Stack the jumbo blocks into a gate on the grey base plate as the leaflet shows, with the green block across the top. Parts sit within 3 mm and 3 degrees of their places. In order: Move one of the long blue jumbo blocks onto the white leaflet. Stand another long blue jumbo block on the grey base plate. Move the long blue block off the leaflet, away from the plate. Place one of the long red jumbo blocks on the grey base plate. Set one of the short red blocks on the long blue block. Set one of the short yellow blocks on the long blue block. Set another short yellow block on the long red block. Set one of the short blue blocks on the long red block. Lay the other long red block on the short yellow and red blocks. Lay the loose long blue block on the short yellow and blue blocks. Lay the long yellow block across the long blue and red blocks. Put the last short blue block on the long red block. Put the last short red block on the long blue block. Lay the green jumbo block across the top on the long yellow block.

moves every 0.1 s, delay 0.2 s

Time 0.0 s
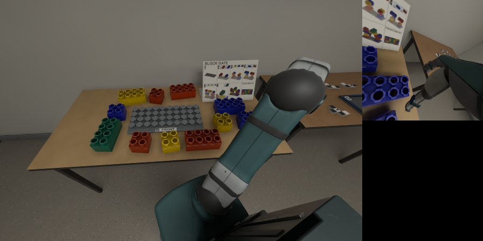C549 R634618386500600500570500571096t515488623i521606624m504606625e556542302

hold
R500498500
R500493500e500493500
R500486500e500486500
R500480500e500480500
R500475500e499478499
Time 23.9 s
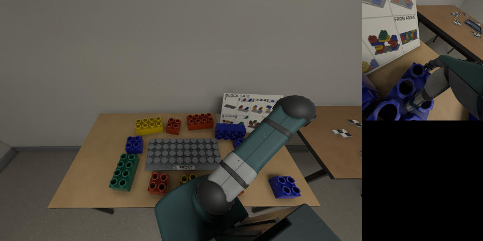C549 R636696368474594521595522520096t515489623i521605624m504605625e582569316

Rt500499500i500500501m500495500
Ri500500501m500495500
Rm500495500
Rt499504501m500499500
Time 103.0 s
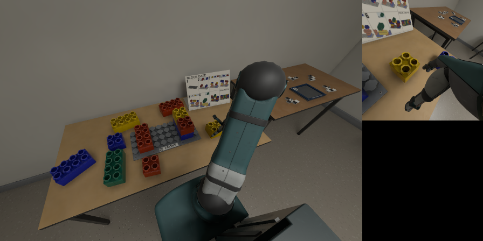C549 R562676374465592516581522555096t516488623i521604625m504607625e544543312

R501500500
hold
hold
hold
R500500500501500500500 B503500499
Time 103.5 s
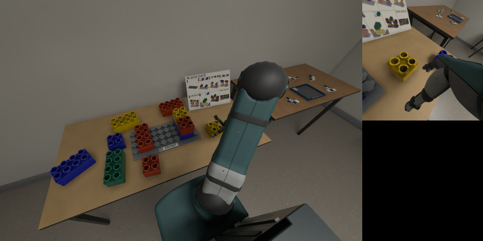C549 R563676374465592516581522554096t516488623i521604625m504607625e544543312

B514500493
R500500500500500500500 B529500486
R499501502 B544500484
B553500482
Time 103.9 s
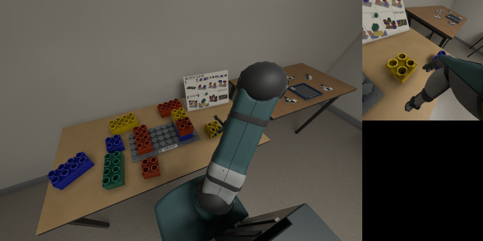C549 R563676374465592517582521554096t516488623i521604625m504607625e544543313

B557500477
R501500500 B555500476
B547500479
B535501484
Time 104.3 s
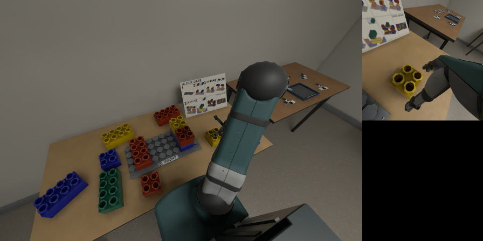C549 R563676374465592517582521554096t516488623i521604625m504607625e544543312

R500499499 B519501492
hold
hold
hold
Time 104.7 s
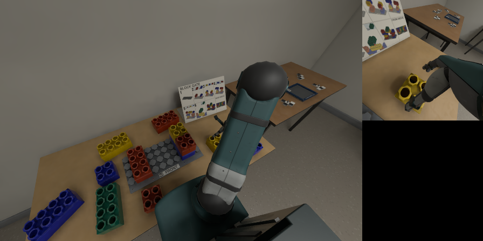C549 R564676373465592516582521554096t516488623i521604625m504607625e545543311

hold
hold
hold
hold
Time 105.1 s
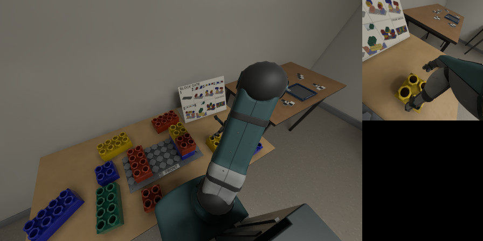C549 R563676374465592517581521554096t516488623i521604625m504607625e544543312

hold
B500500500
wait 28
R500511500
R500523500
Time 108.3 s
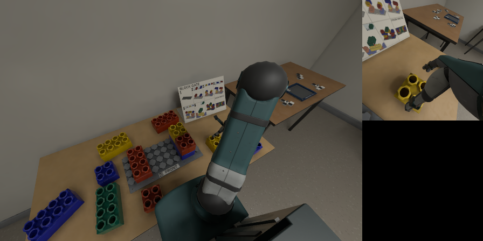C549 R563676374465592517581521554096t516488623i521604625m504607625e544543312

R500534501
R500538501
R500535500
R500527499
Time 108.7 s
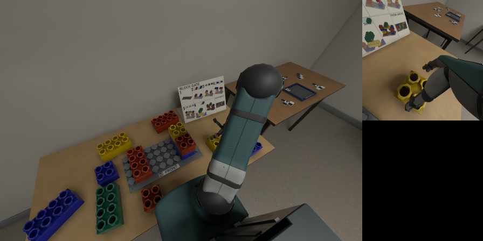C549 R563684374465592517581521554096t516488623i521604625m504607625e547548319

R500515499
hold
hold
hold
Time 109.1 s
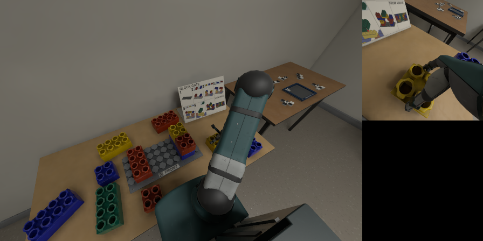C549 R563696374465592517581522554096t516488623i521604625m504607625e551556328

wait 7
Rt500504502i500498501m500497500
Rt500511502i500495501m500495500
Rm500495500
Ri500496500m500495500
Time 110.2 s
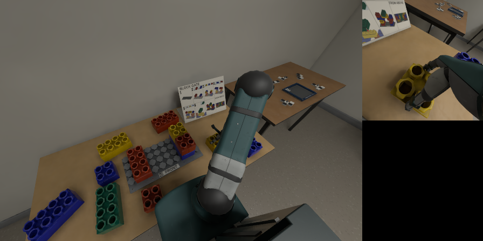C549 R563696374465592517581521554096t516488623i521604625m504606625e551556328

Rt499498500i500499500m500495500
Ri500501500m500495500
Rm500495500
Rt500502500i500499500m500499500
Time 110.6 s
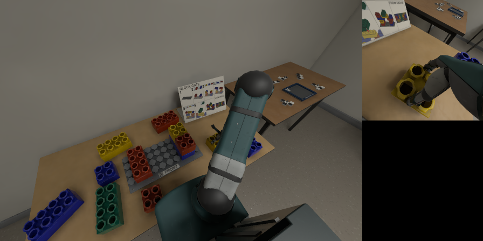C549 R563696374465592517581521554088t515495625i521599626m504599625e551556328

Rt500510501i500494501m500499500
Rt500517502i500490501m500496500
Rt500517502i500489502m500493501
R499492501t500517501i500489501m500491500
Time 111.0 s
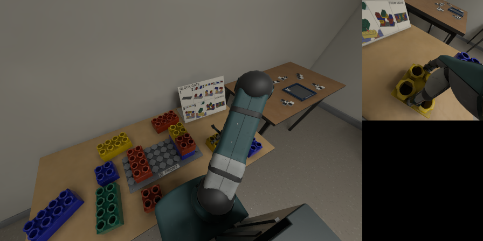C549 R563696374465592517581521554085t515497625i521597626m504598625e551556328

R496481501500499500500t500516501
R489470503500496500500
R482462505500494500500t501516501
R475457506499492500500
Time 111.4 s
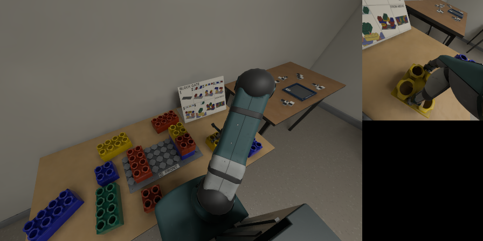C549 R562691374465592516581521555083t515498625i521596626m504597625e550554325

R469455506499491500500
R466454506500490500500
R464454506500490500500
R463454505500490500500
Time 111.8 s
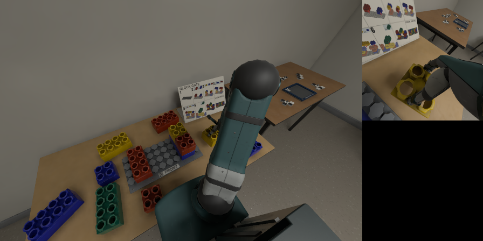C549 R552673376464593512574521564083t515498625i521596626m504597625e540542313

R461455504500489500500
R455464503499487500500
R448475502499485500500
R443487500499484500500
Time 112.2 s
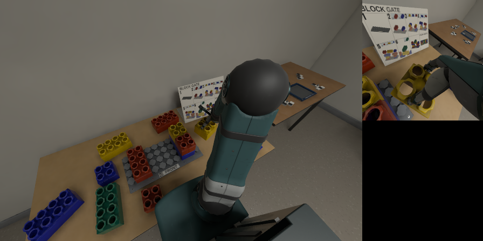C549 R539656377463593507566520573083t515498625i521596626m504597625e531534296

R440495498500483500500
R439498495500482500500
R438500492500482500500
R439500489500482500500
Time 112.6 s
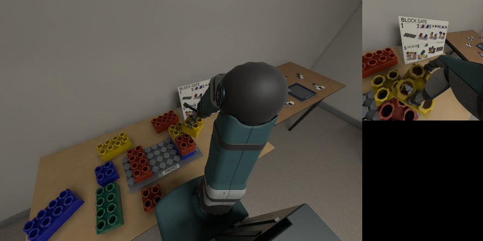C549 R515649377464593497545520587083t515498625i521596626m504597625e526533290

R439500485500482500500
R440500482500483500500
R441500478500483500500
R443502475500482500500
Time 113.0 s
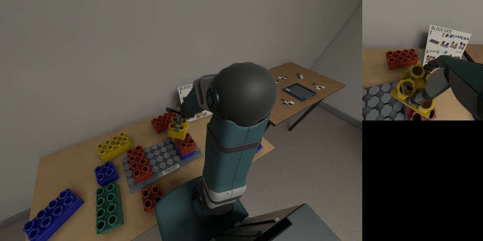C549 R492649371468594488522520596083t515498625i521596626m504597625e522533289

R445503472500482500500
R447507469500483500500
R449512467500483500500
R452516464500483500500
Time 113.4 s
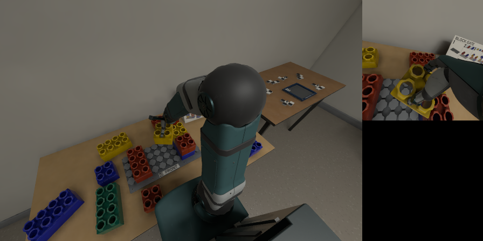C549 R471650361473594481498519598083t515498625i521596626m504597625e518533288

R455517461500483500500
R458517458500484500500
R460518456500484500500
R465518456500484500500
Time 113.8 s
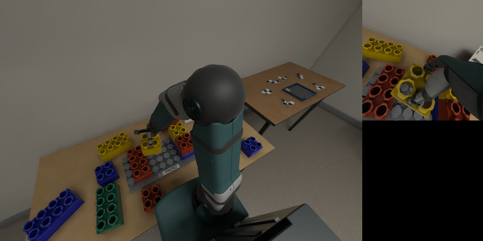C549 R453657347479595476475519595083t515498625i521596626m504597625e512534290

R469516458500485500500
R476512465500488500500
R483509474500492500500
R489506483500495501500
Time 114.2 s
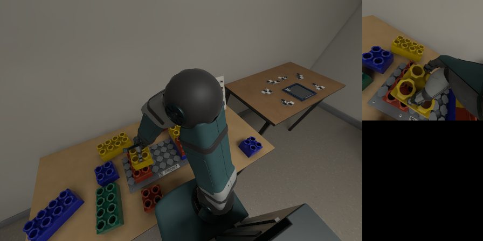C549 R441663330486595472455519587083t515498625i521596626m504597625e504536291

R494503491
hold
hold
hold
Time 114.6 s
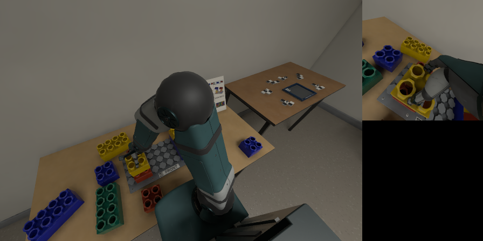C549 R437665325487595472449518584083t515498625i521596626m504597625e501537290

R499510498499500500500
R499518498498501500500
R499518499
R500512500
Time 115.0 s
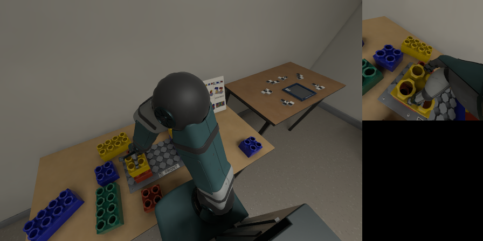C549 R437668324487595471450519584083t515498625i521596626m504597625e499537291

R500509500
R500508500500500500500
R501510501500499499500
R501511501500499498500
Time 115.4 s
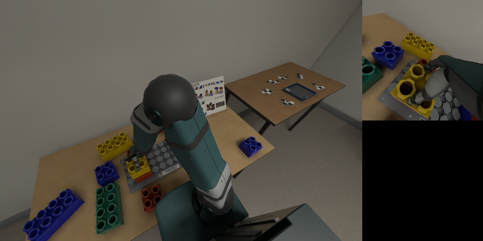C549 R436673324487595470450519585083t515499625i521596626m504597625e494540294

R501508501
R500504501
R500502500500500499500
R500502500
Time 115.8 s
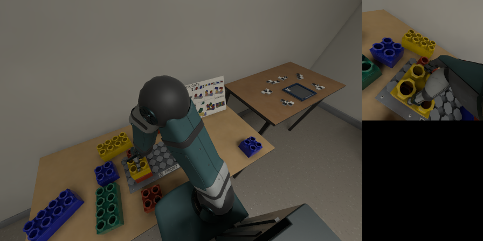C549 R437677325489595470450520584083t515498625i521596626m504596625e491542297

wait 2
Rt500508501i500495501m500497500
Rt499500500i499500500m500500501
Rt500498500i500502500m500502500
Rt500496500i500502501m500504500
Rt500493499i501508499m500510500
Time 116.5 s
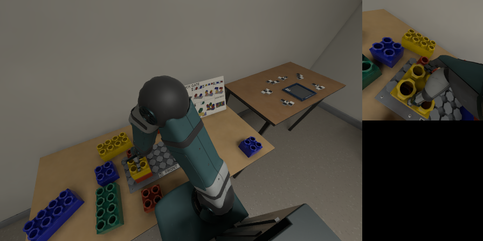C549 R437677325489595470450521584085t515496624i520597626m504597626e491542297

Rt501492498m500508500
R500500499500500500500t501495499
Ri500502499
hold
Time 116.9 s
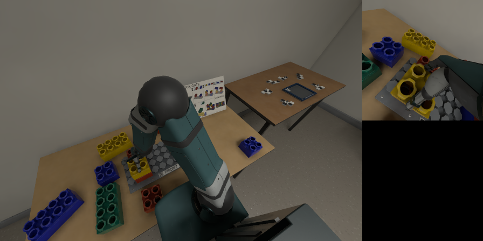C549 R437678325489595470450521584096t515488623i521604625m504606626e491543297

Rt500501500
R501494500
R500485500i500505499
R499474500
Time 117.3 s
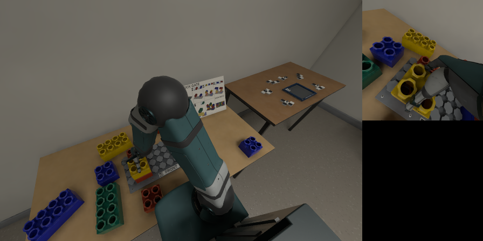C549 R437677324489595470450521584096t516487623i521602625m504606625e491543297

R497465500i500503499
R486467499500498500500
R470479498499497501500
R458494497499497501500
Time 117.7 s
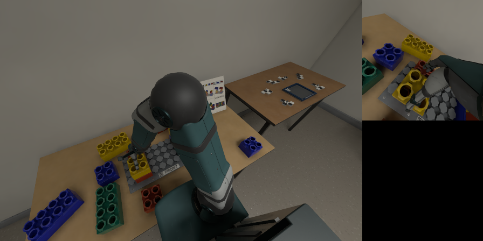C549 R436666325489595470450521584096t515488623i521607624m504607625e498538292

R453507496499497501500
R453513495499497502500
R452515495499497502500
R452516496499498502500
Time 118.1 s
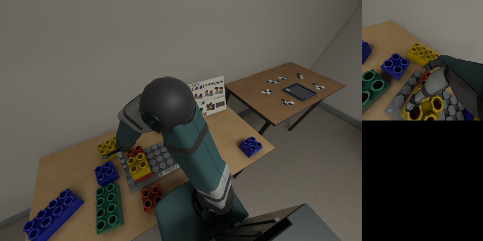C549 R419664323490594468445522581096t515488623i521606624m504607625e493540292

R453517496499498502500
R455516496499499502500
R459514497499499502500
R465512497
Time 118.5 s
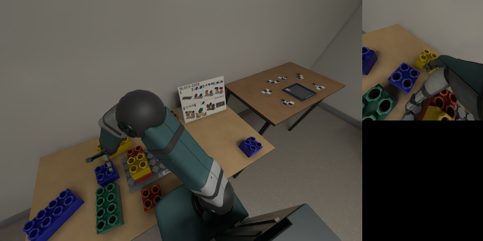C549 R402670322489593466443522579096t515488623i521606624m504607625e479549295

R474509498499500502500
R484505498
R493502499
hold
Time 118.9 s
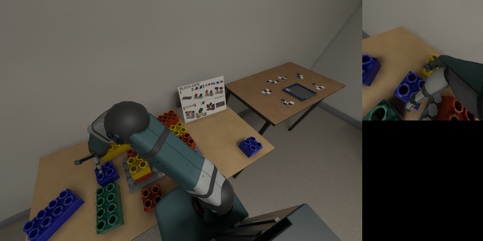C549 R386676321488593464441522578096t515488623i521606624m504607625e469557296

hold
hold
R501510500
R500523500
R500534501
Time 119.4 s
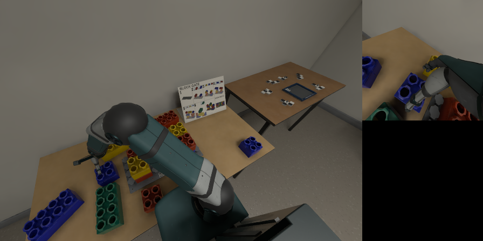C549 R385676321487593464441522578096t515488623i521606624m504607625e468558296

R500539501
R501536500
R500527500
R500514500
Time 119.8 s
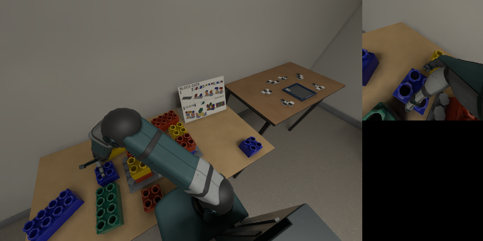C549 R385688321487593464441522578096t515488623i521606624m504607625e463566298

R501505501
hold
hold
Rt500508502i500495502m500495500
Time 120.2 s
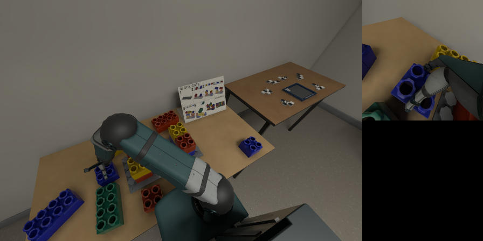C549 R385696321487593464441522578096t515488623i521606624m504607625e459570300

hold
Rt500507501i500496501m500495500
Rt500499500i500496500m500495500
Ri500496500m500495500
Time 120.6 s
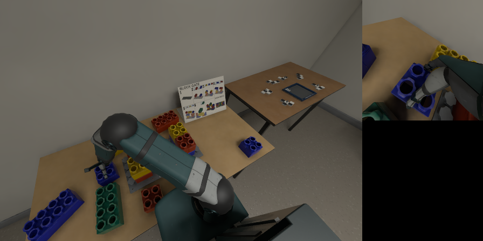C549 R385696321487593464441522578093t516494624i521602626m504602625e459570300

Rt499501501i500499500m501500500
Rt499510502i500496501m500500501
Rt500516503i500492502m500497500
R500498500t500515502i500490502m500495500
